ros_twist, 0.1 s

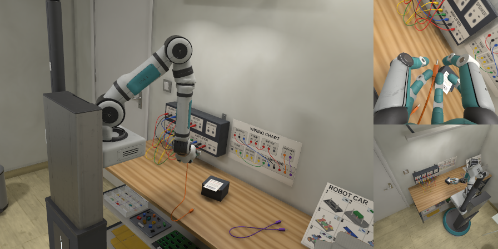R 483 -52 1011, 68 45 -58, 36 -89 -27, 39, tips 0 -36 147, 35 -11 147, 22 29 147, 5 8 144, -10 -9 146. Base. Camera -550 -998 1688, 68 65 -34, 71 -70 9

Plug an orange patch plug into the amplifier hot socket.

twist: {linear: {x: 0.119, y: 0.138, z: -0.015}, angular: {x: -0.53, y: 0.26, z: -0.06}}
gripper: {position: 0.035}
thumb: {thumb_x: 0.000, thumb_y: 0.000, thumb_z: 0.000}
index: {index_x: 0.000, index_y: 0.000, index_z: 0.000}
middle: {middle_x: 0.000, middle_y: 0.000, middle_z: 0.000}
ring: {ring_x: 0.000, ring_y: 0.000, ring_z: 0.000}
little: {little_x: 0.000, little_y: 0.000, little_z: 0.000}
cmd_vel: {linear: {x: 0.000, y: 0.000}, angular: {z: 0.00}}
